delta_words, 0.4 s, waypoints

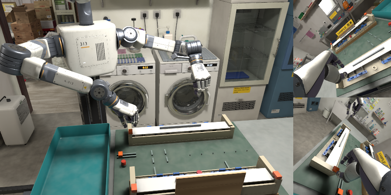R -82 591 844, 6 100 0, 99 -6 8, 15, tips 15 26 125, 15 68 125, 6 43 74, -10 40 66, -22 39 59. L 236 503 973, 6 99 -10, -15 11 98, 7, tips 15 -31 124, 15 -62 125, 6 -43 74, -10 -40 66, -22 -39 59. Camera 717, -1 47 88, 100 1 0

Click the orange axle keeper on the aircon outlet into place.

R down 31 close 1t500500500i500500500m500500499r500500500l500500500 L right 0 open 1t500501500i500500499m500500500r500500500l500500500
